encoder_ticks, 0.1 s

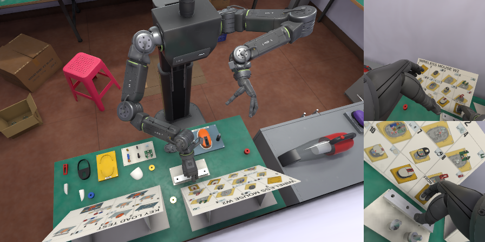R joints 39 33 -47 93 22 -73 48, 590 -184 77, 0 1 -100, 100 -10 0, 41, tips 13 14 105, 20 68 106, 5 68 105, -8 34 55, -18 33 50. L joints 115 40 -105 133 43 -73 154, 502 36 370, 42 -62 -66, -85 -53 -5, 81, tips 13 10 103, 18 -89 104, 3 -89 105, -11 -90 102, -24 -88 86. Torso joints 788. Base. Camera 823 -335 1028, -46 19 -87, 37 93 0
2489,2425,1512,3106,2303,1222,2598,41,13,14,105,20,68,106,5,68,105,-8,34,55,-18,33,50,3353,2505,849,3559,2532,1218,3798,81,13,10,103,18,-89,104,3,-89,105,-11,-90,102,-24,-88,86,788,0,0,2048

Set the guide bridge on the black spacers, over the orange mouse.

2489,2424,1511,3105,2300,1223,2599,44,13,11,105,20,68,106,5,67,105,-8,34,56,-18,33,50,3353,2505,849,3559,2532,1218,3798,81,13,10,103,18,-89,104,3,-89,105,-11,-90,102,-24,-88,86,788,0,0,2048
